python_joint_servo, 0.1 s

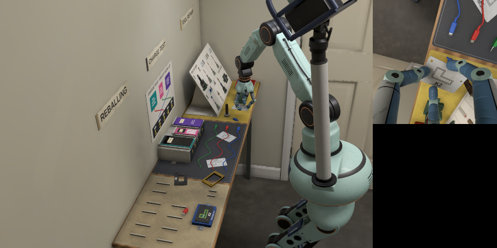R joints 38 35 97 7 42 -39, 390 -324 876, -2 -1 -100, 100 -6 -2, 42, tips 0 -18 145, 31 14 147, -32 15 147. Torso joints 264. Base. Camera -209 1445 1958, 40 -74 -54, -90 -44 -6
arm.servo_j([0.660, 0.609, 1.700, 0.114, 0.728, -0.681])
arm.gripper.move(0.042)
arm.move_thumb(0.000, -0.018, 0.145)
arm.move_index(0.031, 0.014, 0.147)
arm.move_middle(-0.032, 0.015, 0.147)
torso.move(0.264)
base.move(0.000, 0.000, 0.000)

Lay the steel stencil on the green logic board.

arm.servo_j([0.587, 0.507, 1.850, 0.109, 0.675, -0.512])
arm.gripper.move(0.028)
arm.move_thumb(0.000, -0.019, 0.145)
arm.move_index(0.021, 0.012, 0.145)
arm.move_middle(-0.023, 0.013, 0.145)
